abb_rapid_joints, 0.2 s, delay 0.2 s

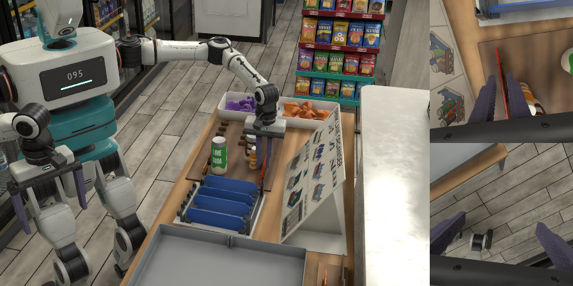R joints 92 41 -74 84 -90 108 -136, 518 -245 237, 0 0 -100, 0 -100 0, 128. L joints 84 64 -93 76 89 -82 -40, 496 466 68, 0 0 -100, -80 -60 0, 20. Torso joints 325. Base. Camera 1419 -470 968, -67 52 -53, 62 78 -1
T_ROB_R: MoveAbsJ [92.3,40.6,-73.9,84.1,-90.1,107.6,-136.3], vmax, fine, tool0;
T_ROB_R: g_MoveTo 128.0;
T_ROB_L: MoveAbsJ [83.7,63.8,-92.5,76.4,89.0,-81.7,-40.2], vmax, fine, tool0;
T_ROB_L: g_MoveTo 19.7;
Set_torso [325.3];
Set_base [0.0,0.0,0.0];

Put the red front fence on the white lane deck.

T_ROB_L: MoveAbsJ [81.3,63.3,-92.8,75.7,88.6,-79.0,-40.4], vmax, fine, tool0;
